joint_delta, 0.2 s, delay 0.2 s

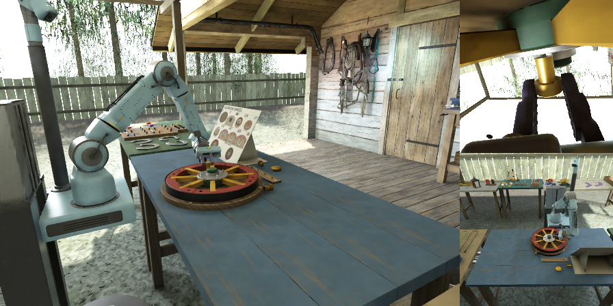R joints -10 43 3 114 -88 99 -51, 470 -72 92, -24 -90 -36, 97 -25 -1, 24. Torso joints 509. Base. Camera 99 -1087 413, 42 87 -25, 90 -44 -3

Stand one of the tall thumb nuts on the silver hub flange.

R500500500500500500500510 B500500500
